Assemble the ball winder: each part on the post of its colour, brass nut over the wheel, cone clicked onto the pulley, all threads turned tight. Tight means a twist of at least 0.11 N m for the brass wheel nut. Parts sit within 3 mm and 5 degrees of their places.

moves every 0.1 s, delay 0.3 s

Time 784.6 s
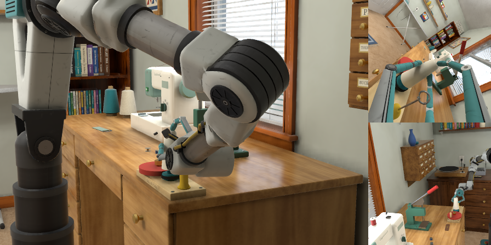C509 R492564580468504595584455530041t500469702i525515700m482511703e520511435

R498507501
R498506501
R498506501
R499507500
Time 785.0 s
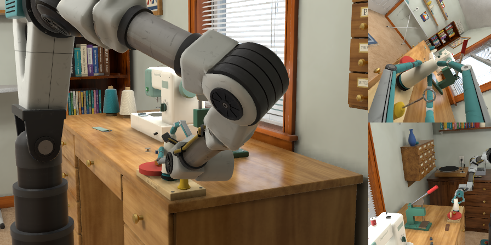C509 R492566580468504595584455530041t500469702i525515700m482511703e520513436

R499508500
R499510500i499498499
R499511500i498496498m508489497
R499512500i495493497m506488497
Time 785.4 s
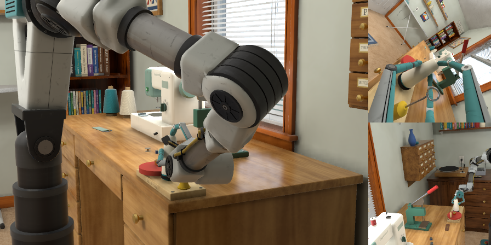C509 R492567580468504595584455530042t500469702i526516700m483512703e520514437

R499512500i490490496m504487498
R500514500i485488496m502487498
R500515499t500507499i483488496m500487499
R500514499
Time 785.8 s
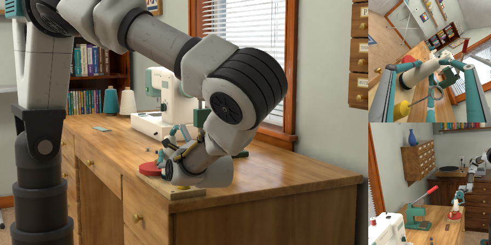C509 R492569581468503595584455530044t500469702i531517700m486514702e520515437

hold
Ri489495499
Ri483492498
Ri482491497
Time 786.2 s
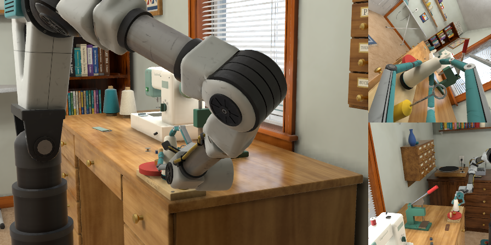C509 R492570581468502595584455529046t500469702i533518700m487514703e520515438

Rt500505499i485492497m502493499
R500504500t500502500i495497500m500496500
R500499500t500499500i501500500m499500500
R500497500t500498500m498499500
R499495500t500498500i501500500m497500500e503490498
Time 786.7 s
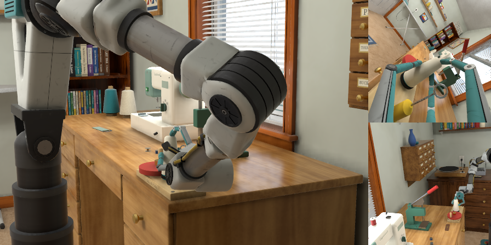C509 R492570581468502595584455529047t500469702i534520701m487515703e520516438

R498485500t500498500i502501500
R498472500t500496499i504503500m495501499
R498456501t500494498i508505499m488503497
R498445501t500492498i511506499m480506497
